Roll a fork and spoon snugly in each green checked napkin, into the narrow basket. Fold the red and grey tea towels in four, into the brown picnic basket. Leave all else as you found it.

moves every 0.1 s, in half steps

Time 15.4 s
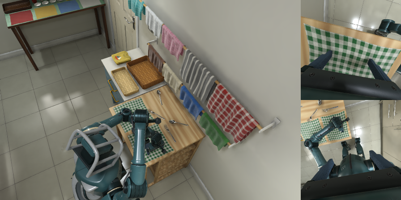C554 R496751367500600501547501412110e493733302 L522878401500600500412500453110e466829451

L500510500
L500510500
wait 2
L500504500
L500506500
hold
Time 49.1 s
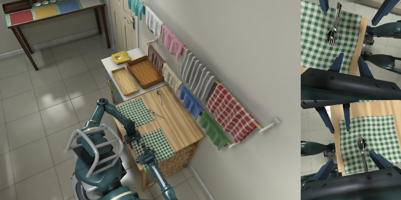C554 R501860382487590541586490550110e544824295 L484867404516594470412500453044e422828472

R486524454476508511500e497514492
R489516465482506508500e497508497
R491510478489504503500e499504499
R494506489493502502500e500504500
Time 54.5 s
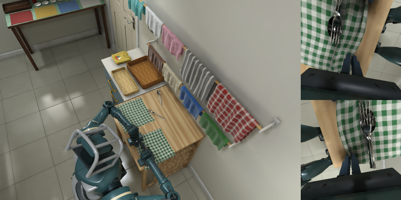C554 R506877377500599510588495548005e542827306 L487879411509599494412505453003e432832469

L506504503
R503506500500500500504 L501504501500500500505
hold
R500506500500500500497
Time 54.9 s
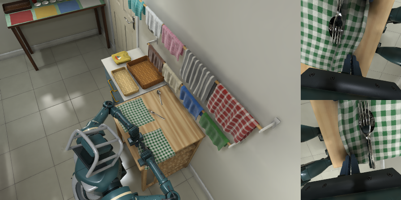C554 R506878377501599511588494548004e542827306 L487879411508599495412505453004e432832469

hold
R500500500 L500500500
R501500501500500500505
hold
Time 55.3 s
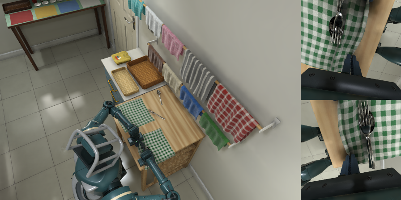C554 R506877377501599510588494548004e542827306 L488879411508600495412505453004e432832469

hold
hold
R500502500500500500497 L500502500500500500497
hold
hold
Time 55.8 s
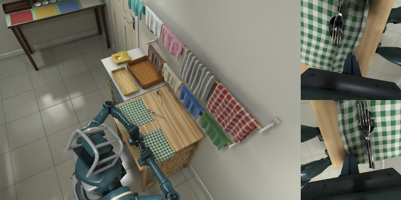C554 R506877377501599511588494548002e542827306 L487879411508600495412505453002e432832469

hold
hold
L500500500500500500504
R500500500500500500504
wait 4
R501494501 L501494501
R503486500 L504486501
R504480501 L504480501
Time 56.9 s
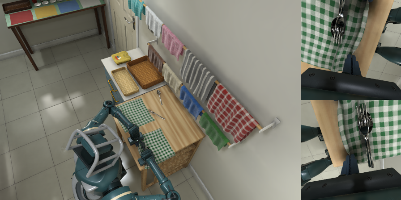C554 R506875377501599511588494548002e542826306 L488877411509599495412505453002e433831469

R504480501 L503482500
R503482503 L501482501
R503482503 L503480503
R503482503 L503480503
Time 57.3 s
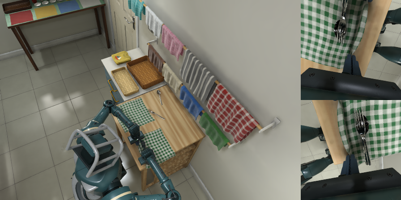C554 R507872377501599511588494548002e543824307 L488873411509599495412505453002e434830469

R503482503 L503484500
L503490500
R500496500
hold
hold
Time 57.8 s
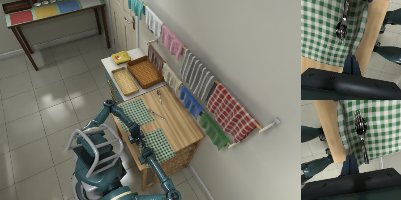C554 R507869378501599511588494548002e543823307 L489871411508600495412505453002e435829469

hold
R503496500496500510500 L503496503496500507500
R507490501492500517500 L506490505492500514500
R514484505491502519500 L514482508489500517500
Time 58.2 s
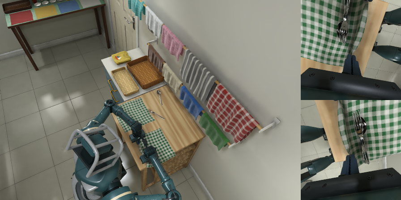C554 R508868378493600507588503548002e543823307 L490870412502600491412497453002e436828469

R519482509489502517500 L517480511491500519500
R522482512489502517500 L522480512491500519500
R520488511491500519500 L522486512492500517500
R520494511492500517500 L519492512491500516500
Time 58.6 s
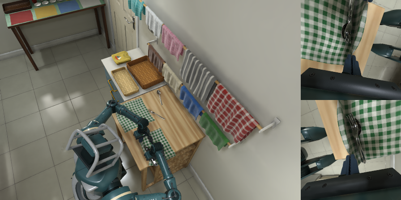C554 R512865380480598500587518547002e543822309 L494866415489598484413483454002e441827468

R520498508491500516500 L517498514491500516500
R520502508491500516500 L519502512493500516500e520494494
R520504508492500514500 L517504511493500516500e522488494
R520504508492500514500 L517502511493500516500e522486494
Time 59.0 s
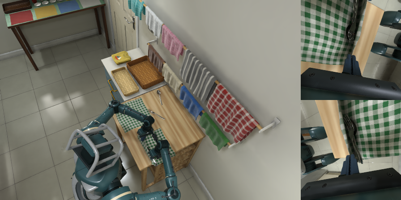C554 R517865382469595494584530545002e542823312 L498866417477595478416470455002e445826466

R519502509492500514500 L517502511491500516500e524488492
R517504508491500516500 L517504511492500514500e521488492
R519506507492500514500 L516506512493500516500e524490489
R519508507492500514500 L517508511493500516500e528486488
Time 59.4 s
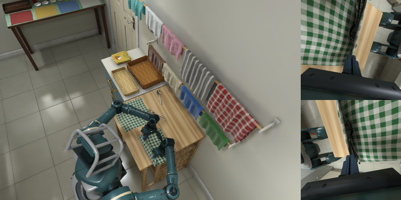C554 R520866384458590488580542543002e541824316 L502867419467590472420457458002e451823464

R520512508492500514500 L519510512493500513500e527482489
R521518509492500512500 L520516514493500513500e525484488
R521520509492500512500 L520518514493500513500e526494484
R520520508492500512500 L517520511493500513500e526506481
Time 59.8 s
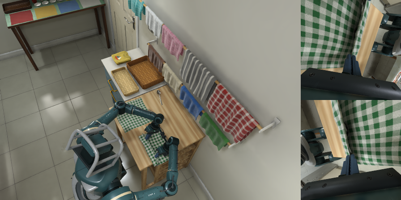C554 R525869386449584483575553540002e539825321 L506870421458585467425447460002e456821461

R517520505492500512500 L516520509495500514500e528500479
R513516504492500512500 L509516508495500514500e529496481
R509510503492500512500e491494524 L506508505495500511500e521496484
L503506503496500507500e511496491
